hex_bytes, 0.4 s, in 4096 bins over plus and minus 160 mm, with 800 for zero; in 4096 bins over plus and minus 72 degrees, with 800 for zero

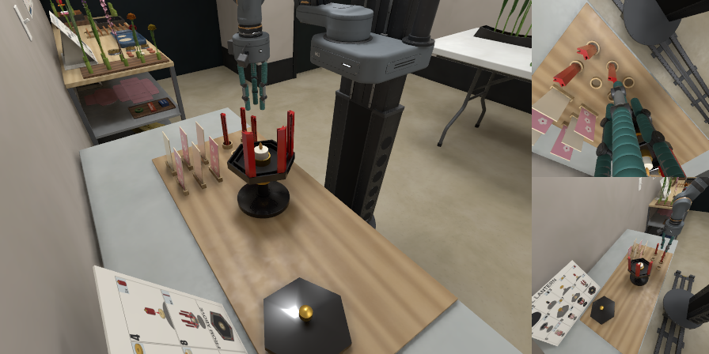R -46 400 852, 1 100 0, 87 0 50, 36. Base. Camera 594, -2 63 77, 100 3 0

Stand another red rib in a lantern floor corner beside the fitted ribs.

8DA82294D7F97FA7D3B8E800800800
